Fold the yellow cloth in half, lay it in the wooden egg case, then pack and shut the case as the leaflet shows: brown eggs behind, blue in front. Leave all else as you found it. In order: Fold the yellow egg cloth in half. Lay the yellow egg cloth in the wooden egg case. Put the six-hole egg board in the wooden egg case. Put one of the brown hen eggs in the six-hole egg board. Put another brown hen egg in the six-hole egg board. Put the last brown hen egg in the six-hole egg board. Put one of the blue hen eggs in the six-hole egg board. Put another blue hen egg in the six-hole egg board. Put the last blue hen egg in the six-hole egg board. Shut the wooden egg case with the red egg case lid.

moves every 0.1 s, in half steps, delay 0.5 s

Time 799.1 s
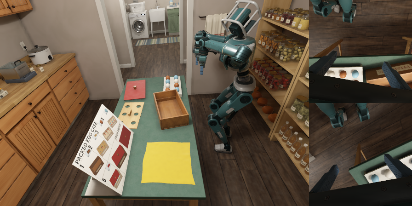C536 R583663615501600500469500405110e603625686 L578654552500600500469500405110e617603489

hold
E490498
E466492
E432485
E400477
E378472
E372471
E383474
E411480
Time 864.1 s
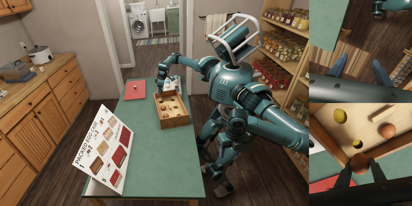C536 R492679526480598503488500401041e531640593 L568670370500600500599500514060e636640349

R503562505
R503576505
R503574505
R501558502
R502540501
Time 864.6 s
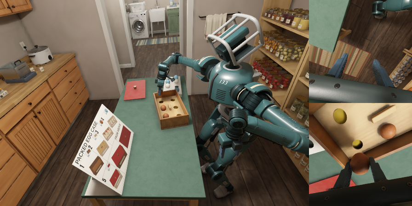C536 R492681526480598503488500401041e531640593 L568671370500600500599500514060e636640349

R500526500
R500512500
R500504500500498500515
R502500501
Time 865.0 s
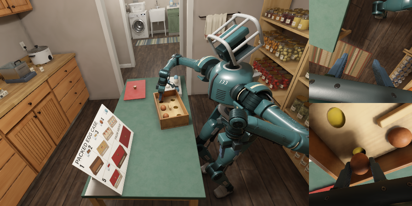C536 R492695527480598503488500401041e533644595 L568671370500600500599500514060e636640349

hold
hold
hold
hold
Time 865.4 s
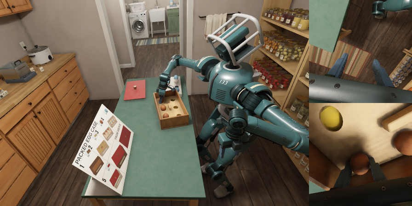C536 R492701527479598502488500401041e534645595 L568671370500600500599500514060e636640349

R500474500
R500444500
R507416506500502500500
R518408518501504498500
R542428543500508494500
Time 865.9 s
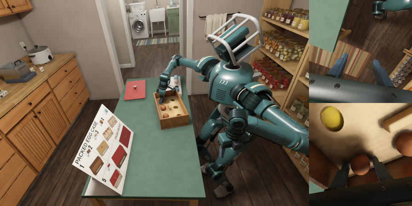C536 R493701527479598502489500401056e534645595 L568671370500600500599500514060e636640349

R564462566499510489500
R575490580498512487500
R579504585498512487500
R581508586498514485500e625498544
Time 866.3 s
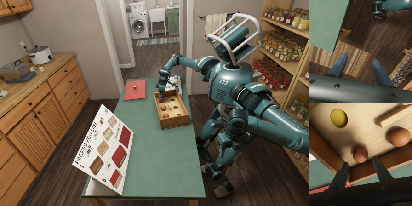C536 R493689528479598502488500401056e534643595 L568671370500600500599500514060e636640349

R580508583498514487500e626504532
R577514580496512486500e631506521
R572520575496510486500
R553532555498508491500
